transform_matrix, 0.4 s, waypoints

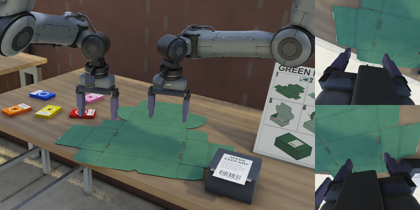R 299 3 111, 0 0 -100, -42 -91 0, 94. L 333 215 111, 0 0 -100, -42 -91 0, 94. Base. Camera -575 251 525, 90 -22 -39, -22 -98 5
right matrix: 0.907 -0.422 -0.001 0.299 -0.422 -0.907 -0.003 0.003 0.001 0.003 -1.000 0.111; gripper: 0.094
left matrix: 0.906 -0.423 -0.001 0.333 -0.423 -0.906 -0.003 0.215 0.000 0.003 -1.000 0.111; gripper: 0.094
base: 0.000 0.000 0.000

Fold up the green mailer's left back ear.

right matrix: 0.911 -0.413 -0.002 0.298 -0.413 -0.911 0.003 0.009 -0.003 -0.002 -1.000 0.065
left matrix: 0.910 -0.415 0.004 0.326 -0.415 -0.910 -0.001 0.221 0.005 0.000 -1.000 0.066; gripper: 0.054
